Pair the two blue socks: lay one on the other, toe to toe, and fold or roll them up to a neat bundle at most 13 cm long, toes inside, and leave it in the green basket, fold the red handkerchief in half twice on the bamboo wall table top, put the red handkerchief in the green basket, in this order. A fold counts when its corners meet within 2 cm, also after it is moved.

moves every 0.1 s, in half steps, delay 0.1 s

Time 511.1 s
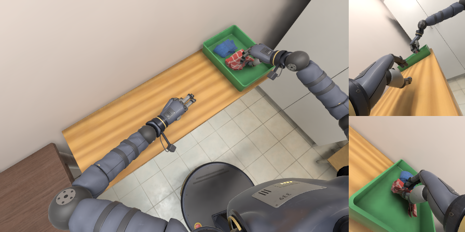C570 R582667380477594524436466569000t515539624i523554625m506553625r490543556l478542551e666649298 L514671324550571550449570450041t514464625i521410625m504407625r490460566l479461559e438613235

R501504497503502501500
R504516490507508506500
R506528483510512509500
R507528484509512507500
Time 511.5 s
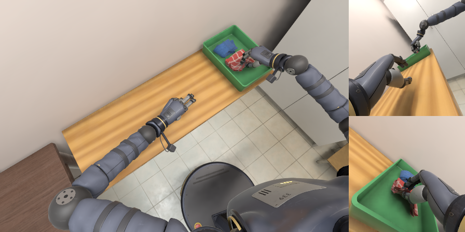C570 R583670379475593528440462570000t515539624i523554625m506553625r489543556l478542551e666650296 L514671324550571550449570450041t514464625i521410625m504407625r490460566l479461559e438613235

R504526490506508504500
R503524492503506501500
R502522495500506500500
R501512497
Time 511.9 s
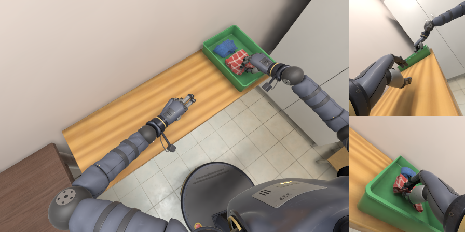C570 R584675377475591533445458572000t515539624i523554625m506553625r490543556l478542551e667656289 L514671324550571550449570450041t514464625i521410625m504407625r490460566l479461559e438613235

hold
hold
R500500500499500498500t503523490i498488495m499490495
R500500500497500497500t502511495i499496498m500499498r500500502l501499502
R499498498493500494500t500494500i500510500m501511500r500498507l501499503
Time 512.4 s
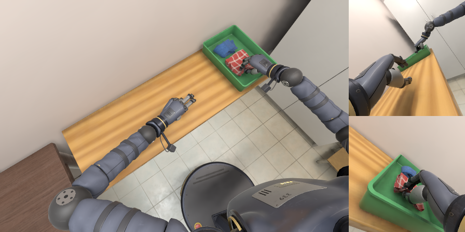C570 R584676376475591533446458573000t515539624i524554625m505553625r490543556l478542551e666657288 L514671324550571550449570450041t514464625i521410625m504407625r490460566l479461559e438613235

R501498497491500493500t500483501i500514500m501518501r500498508l501498507
R502496499489500494500t500480501i500517500m501518501
R502498499488500492500t500487501i500510500m500509501r500499503
R503496497490500491500t500496500i500504500m500502500l500500502
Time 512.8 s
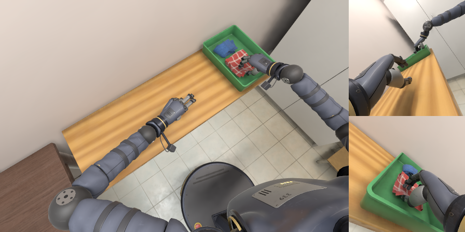C570 R584676376479594527444466575028t515526624i524567625m506569625r490541564l479540558e665655291 L514671324550571550449570450041t514464625i521410625m504407625r490460566l479461559e438613235

R502498495490500491500r500500501
R502498495491500493500r500500501l500499501
R503496497491500495500
R503494497491500495500
